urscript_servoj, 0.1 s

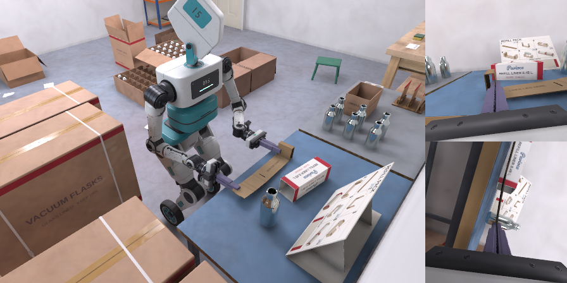R joints -15 2 1 116 -3 -11 84, 546 -257 44, 100 -2 0, 1 19 98, 2. L joints 9 20 -51 108 -65 -54 -95, 549 93 38, 100 -1 0, -1 -100 6, 2. Torso joints 268. Base. Camera 1045 -953 968, -53 58 -61, 75 66 -2
servoj([-0.2597, 0.0363, 0.0143, 2.0235, -0.0586, -0.1961, 1.4733]) # right
rq_move(252) # right
servoj([0.1528, 0.3486, -0.8902, 1.8796, -1.1372, -0.9357, -1.6613]) # left
rq_move(252) # left
set_torso([0.268])
set_base([0.000, 0.000, 0.0000])

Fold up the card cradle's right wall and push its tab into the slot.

servoj([-0.2649, 0.0494, 0.0044, 1.9870, -0.1047, -0.1552, 1.4229]) # right
rq_move(254) # right
servoj([0.1600, 0.3470, -0.9073, 1.8518, -1.1642, -0.9396, -1.6920]) # left
rq_move(255) # left
set_base([0.000, 0.000, -0.0003])
